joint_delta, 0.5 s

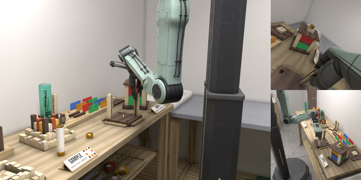R joints 49 -5 120 -33 -93 53, 270 -378 115, 0 -4 -100, -35 -94 4, 11, tips 20 34 148, 21 75 150, 9 54 76, -13 51 67. Torso joints 805. Base. Camera -4 1083 467, 19 -96 -21, -98 -19 1

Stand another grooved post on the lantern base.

R500500500500500500509t500495500i499509499m499500511r500498511 B500500500
